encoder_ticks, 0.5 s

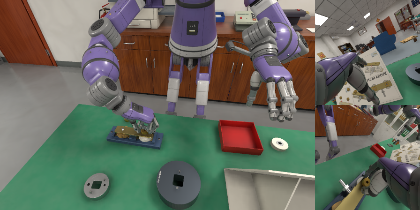R joints 81 29 -72 57 103 -75 -89, 522 -121 62, 0 -1 -100, -30 95 -1, 25, tips 16 25 124, 24 65 126, 7 66 126, -11 43 56. L joints 42 42 -27 127 3 -78 57, 531 218 227, 43 2 -90, -88 -22 -42, 96, tips 15 12 123, 21 -106 124, 4 -106 125, -13 -107 122. Torso joints 468. Base. Camera 912 40 534, -74 -20 -65, -22 97 -5
2973,2373,1233,2701,3223,1195,1034,25,16,25,124,24,65,126,7,66,126,-11,43,56,2524,2527,1736,3498,2079,1161,2694,96,15,12,123,21,-106,124,4,-106,125,-13,-107,122,468,0,0,2048

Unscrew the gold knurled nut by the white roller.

2896,2549,1207,3067,2859,1555,1903,35,16,22,124,23,71,126,7,72,126,-10,41,65,2525,2527,1736,3498,2078,1159,2693,96,15,12,123,21,-106,124,4,-106,125,-13,-107,122,467,0,0,2048
